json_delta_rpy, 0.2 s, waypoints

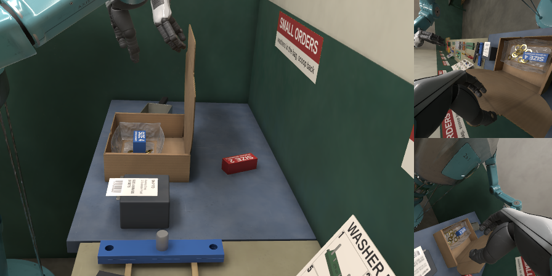R 430 -269 371, 20 22 -95, -18 96 19, 48, tips 15 15 124, 21 78 125, 4 78 125. L 590 61 310, 61 -2 -79, 30 93 20, 49, tips 15 -15 124, 21 -78 125, 4 -79 125. Base. Camera 372 -1062 561, 24 87 -42, 97 -24 7

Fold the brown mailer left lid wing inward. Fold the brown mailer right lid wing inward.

{"right": {"position": {"x": 30.6, "y": 14.4, "z": -18.0}, "rotation": {"roll": -4.5, "pitch": -3.0, "yaw": 5.6}, "thumb": {"thumb_x": -0.6, "thumb_y": -0.3, "thumb_z": -0.4}, "index": {"index_x": 0.0, "index_y": 0.3, "index_z": -0.3}, "middle": {"middle_x": 0.0, "middle_y": -0.4, "middle_z": -0.2}}, "left": {"position": {"x": 8.0, "y": 15.8, "z": -6.9}, "rotation": {"roll": 3.3, "pitch": -0.4, "yaw": -9.0}, "thumb": {"thumb_x": 0.1, "thumb_y": 0.1, "thumb_z": 0.0}, "index": {"index_x": 0.0, "index_y": -0.2, "index_z": 0.0}, "middle": {"middle_x": 0.1, "middle_y": 0.5, "middle_z": -0.1}}, "base": {"forward": 0.2, "left": 0.0, "turn_left": 0.0}}
